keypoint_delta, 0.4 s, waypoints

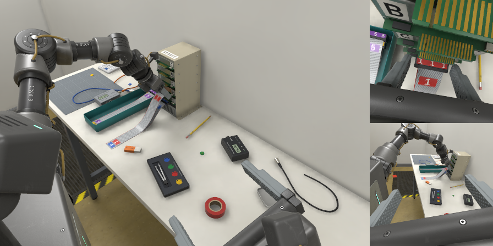R 35 313 223, -43 20 88, 81 -35 47, 110. L -102 627 955, 41 83 38, 68 0 -73, 67. Base. Camera 748, -1 64 77, 100 1 0

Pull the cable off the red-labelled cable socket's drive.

R500500500 L500500499473500529527500471 B500500500
